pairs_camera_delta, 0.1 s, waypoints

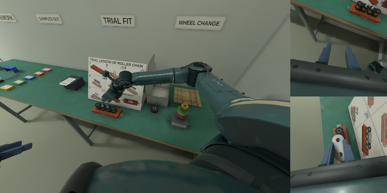R -226 9 551, -68 39 62, 27 -65 71, 22. L -443 178 346, 12 5 99, 99 10 -12, 36. Base. Head -29 42. Camera 510, 0 -74 -67

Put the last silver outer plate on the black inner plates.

R: position x=-26 y=+27 z=+40 rotation rx=+0.1 ry=+0.1 rz=+0.1 grip=-22 | L: position x=+0 y=+0 z=+0 rotation rx=-0.2 ry=-0.4 rz=+0.0 | base forward=+0 left=+0 turn_left=+0.0 | head pan=+0.9 tilt=-0.1
